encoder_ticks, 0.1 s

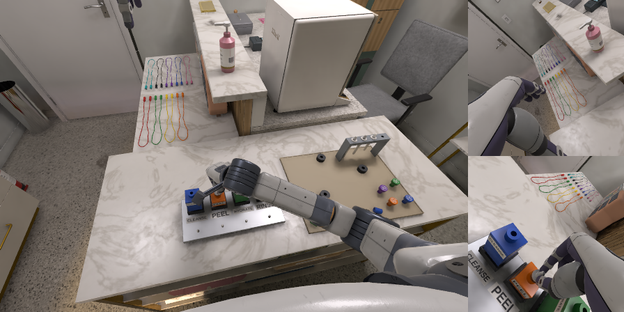R joints 27 25 -54 117 13 -82 42, 465 -34 107, 1 1 -100, 94 34 1, 0, tips 15 38 124, 16 56 125, 6 44 65, -10 43 57, -22 41 52. L joints 106 20 -65 78 66 -102 51, 620 80 560, 0 0 -100, -100 0 0, 96, tips 15 12 123, 21 -106 124, 4 -106 125, -13 -107 122, -28 -104 102. Torso joints 802. Base. Camera 125 -16 688, 62 -13 -77, -20 -98 0
2355,2333,1434,3384,2200,1120,2520,0,15,38,124,16,56,125,6,44,65,-10,43,57,-22,41,52,3252,2281,1313,2937,2804,887,2624,96,15,12,123,21,-106,124,4,-106,125,-13,-107,122,-28,-104,102,802,0,0,2048

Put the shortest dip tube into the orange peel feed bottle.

2349,2332,1431,3376,2192,1132,2521,0,15,39,124,16,56,125,6,44,64,-10,43,57,-21,41,52,3252,2281,1313,2937,2804,887,2624,96,15,12,123,21,-106,124,4,-106,125,-13,-107,122,-28,-104,102,802,0,0,2048
